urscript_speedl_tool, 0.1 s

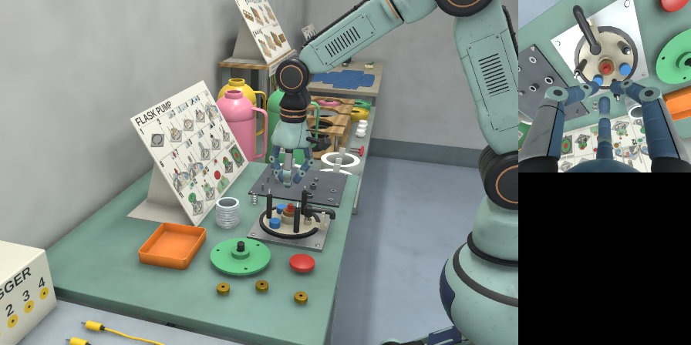R 77 444 946, -1 100 1, -95 -1 -33, 19, tips 0 -18 145, 15 9 145, -14 8 145. Base. Camera 568, 1 41 91, 100 -1 0

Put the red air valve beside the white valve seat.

speedl(in_tool([0.020, -0.009, 0.109, 0.00, 0.00, 0.00]), a=5)
rq_move(213)
set_thumb([0.000, 0.000, 0.000])
set_index([0.000, 0.000, 0.000])
set_middle([0.000, 0.000, 0.000])
set_base([0.000, 0.000, 0.00])
